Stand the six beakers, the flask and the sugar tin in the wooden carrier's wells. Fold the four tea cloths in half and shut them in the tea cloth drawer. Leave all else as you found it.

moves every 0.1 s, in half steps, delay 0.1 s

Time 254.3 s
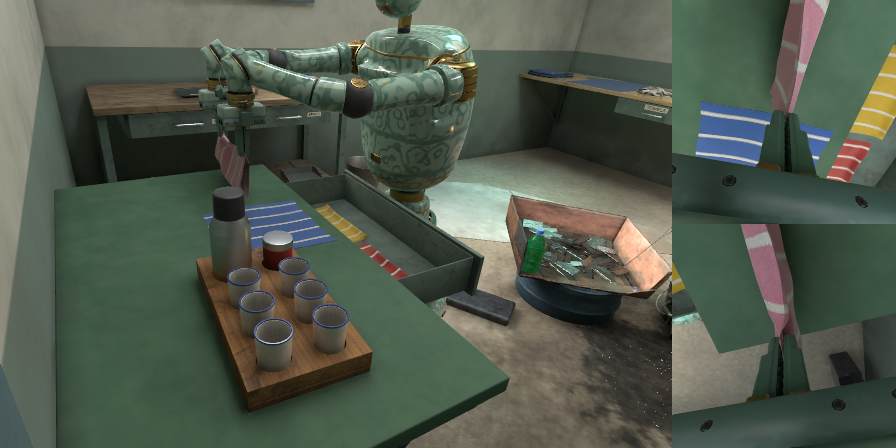C527 R420593571500600500412500453003e450548635 L443592527500600500587500550002e514550518

R537514521500498500500 L540516520
R544516525500498500500 L545518523
R550516527 L549516525
R553512526502498501500 L553514526
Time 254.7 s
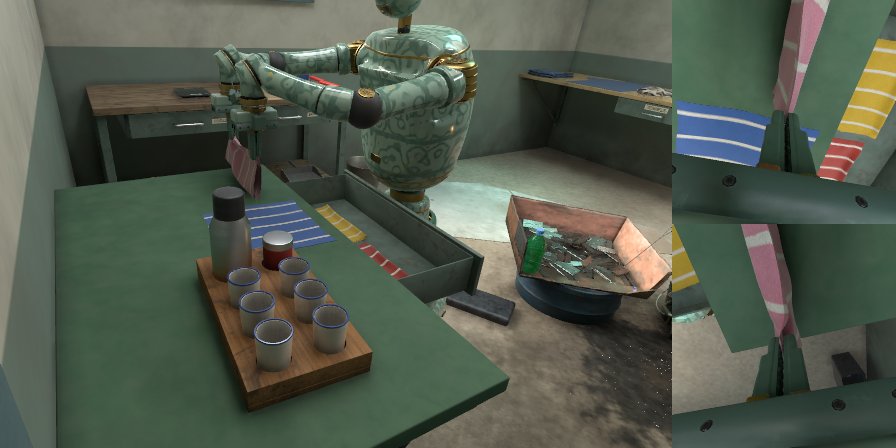C527 R428597575499600499413499451003e448551643 L451596531500600500587500549002e518554511

R555508525 L554510526
R558506528 L558508528
R560504528 L561504526
R561502526 L561502526
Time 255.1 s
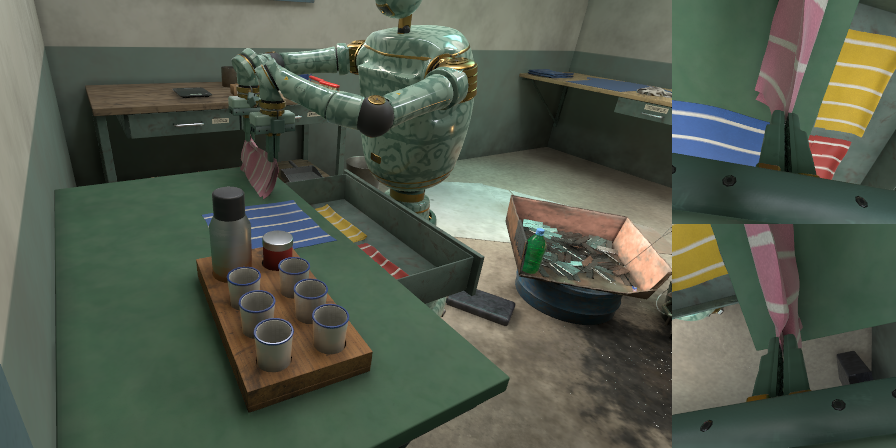C527 R439599581499600500413499451003e447552651 L463599537500600500587501549002e524557504

R560502524 L561502525
R558502523 L560504522e522504478
R557504519 L559504519501500498500e521506480
R556506510 L557504513
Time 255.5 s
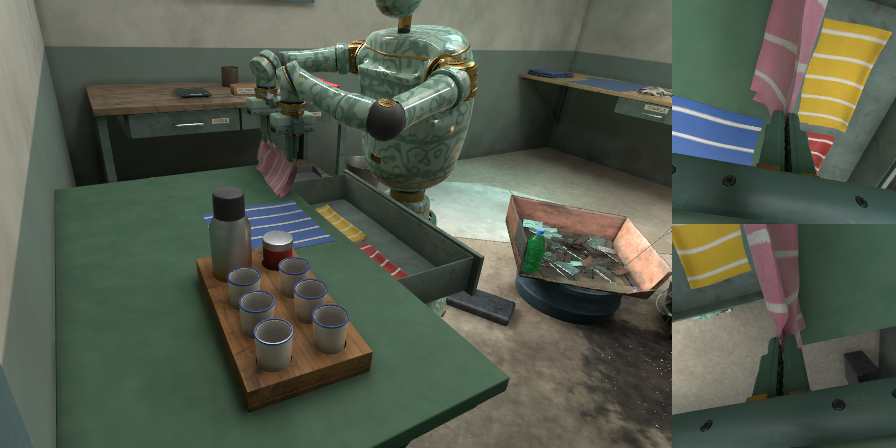C527 R451600586499600500413499451003e446551657 L475600542500600500587500549002e530557498

R552508501 L554506503
R549508491 L551508494
R547510486 L547512486
R544512483e504514474 L544514483
